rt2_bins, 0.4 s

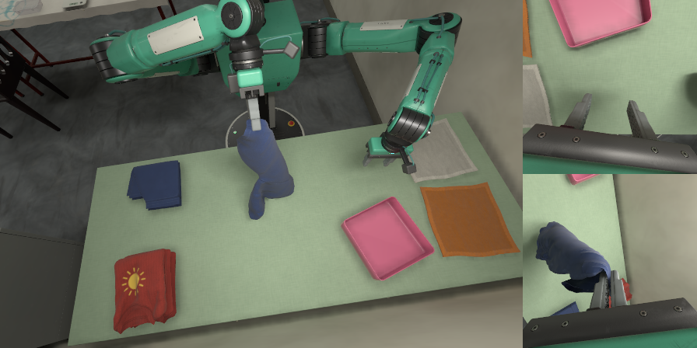R 590 -57 503, 57 -1 -82, 82 0 57, 5. L 620 317 235, 0 0 -100, -17 -99 0, 55. Base. Camera 916 -61 947, -41 0 -91, 14 99 -6

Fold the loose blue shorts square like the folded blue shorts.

0 129 125 130 132 133 112 239 122 116 130 121 115 120 127 128 128 128
